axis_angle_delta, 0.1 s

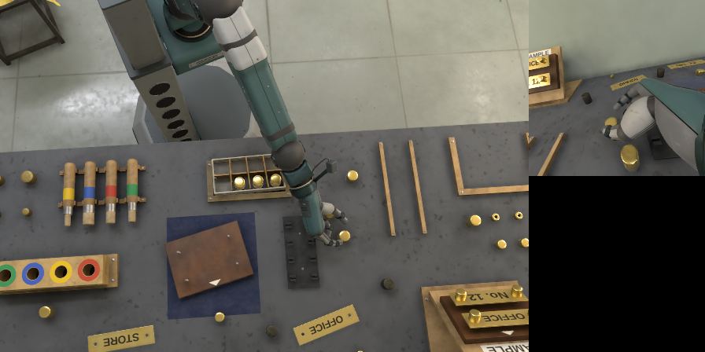R 167 -721 58, 60 -51 -62, -65 -76 -1, 22, tips 15 21 124, 16 73 125, 6 43 74. Base. Camera -85 -808 1207, 12 24 -96, 91 -41 1

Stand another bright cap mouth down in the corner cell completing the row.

position: 0.5 -0.7 -1.3; rotation: -0.21 -0.10 0.97 0.3; gripper: 2.4; thumb: 0.0 -0.1 0.0; index: 0.0 0.1 0.0; middle: 0.0 0.0 0.0
base: 0.0 0.0 0.0
